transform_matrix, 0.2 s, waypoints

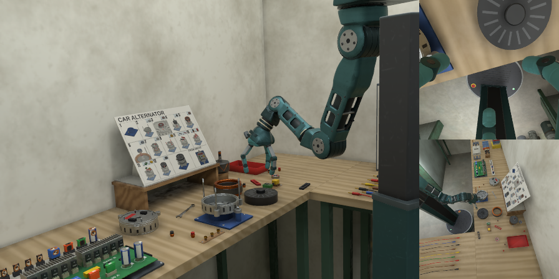R 481 92 156, 0 1 -100, -41 -91 -1, 93, tips 0 -60 152, 45 26 153, -46 26 153. Base. Camera -804 917 552, 89 -42 -18, -44 -90 -6
matrix: 0.910 -0.415 -0.002 0.481 -0.414 -0.910 0.008 0.092 -0.005 -0.006 -1.000 0.156; gripper: 0.093; thumb: 0.000 -0.060 0.152; index: 0.045 0.026 0.153; middle: -0.046 0.026 0.153
base: 0.000 0.000 0.000

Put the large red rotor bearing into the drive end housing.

matrix: 0.487 -0.873 -0.001 0.482 -0.873 -0.487 0.002 -0.065 -0.002 0.000 -1.000 0.126; gripper: 0.059; thumb: 0.000 -0.038 0.152; index: 0.032 0.018 0.153; middle: -0.031 0.018 0.153
base: 0.000 0.000 0.001
